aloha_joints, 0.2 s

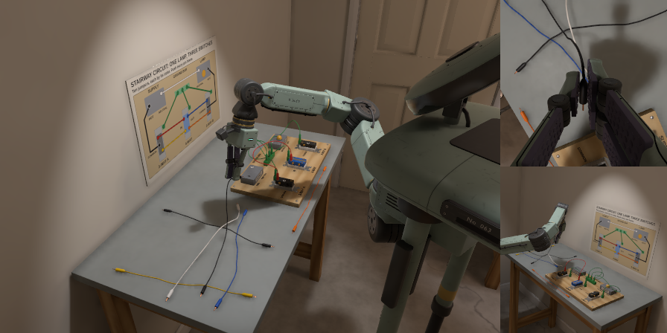R joints 37 108 -68 102 -58 92 -21, 638 204 186, -7 29 -95, 100 8 -5, 7. Torso joints 620. Base. Camera -180 715 823, 69 -48 -54, -58 -81 -2
[0.652, 1.885, -1.183, 1.772, -1.007, 1.608, -0.369, 0.06, 0.620, 0.000, 0.000, 0.000]

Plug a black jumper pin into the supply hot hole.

[0.650, 1.894, -1.110, 1.738, -0.928, 1.557, -0.252, 0.00, 0.620, 0.000, 0.000, 0.000]
